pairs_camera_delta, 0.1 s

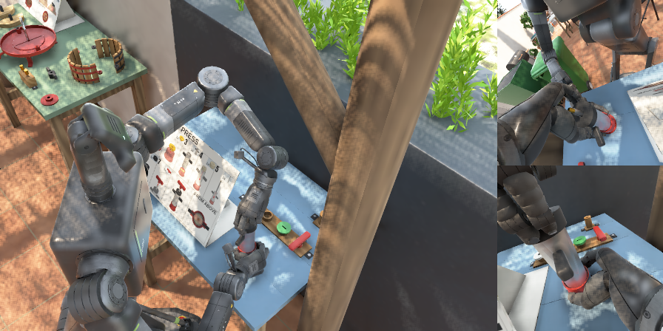R -5 269 1551, -25 -18 95, 96 -19 21, 52, tips 15 13 124, 23 81 125, 7 81 125, -10 43 55, -22 42 50. L -3 169 1450, -2 68 74, 52 -62 58, 52, tips 14 -13 125, 24 -80 126, 6 -80 125, -10 -43 56, -22 -42 51. Base. Camera 1352, 2 -68 -74

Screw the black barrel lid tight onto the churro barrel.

R: position x=+0 y=+1 z=+0 rotation rx=+0.1 ry=-0.2 rz=+0.1 grip=-15 thumb thumb_x=+3 thumb_y=+36 thumb_z=-9 index index_x=-2 index_y=-19 index_z=-4 middle middle_x=-1 middle_y=-18 middle_z=-4 ring ring_x=+0 ring_y=+0 ring_z=+0 little little_x=+0 little_y=+0 little_z=+0 | L: position x=+0 y=+1 z=+0 rotation rx=-0.7 ry=+21.5 rz=+23.4 grip=-14 thumb thumb_x=+2 thumb_y=-21 thumb_z=-3 index index_x=-1 index_y=+9 index_z=-1 middle middle_x=+0 middle_y=+12 middle_z=-3 ring ring_x=+0 ring_y=+1 ring_z=+0 little little_x=+0 little_y=+0 little_z=+0 | base forward=+0 left=+0 turn_left=+0.0
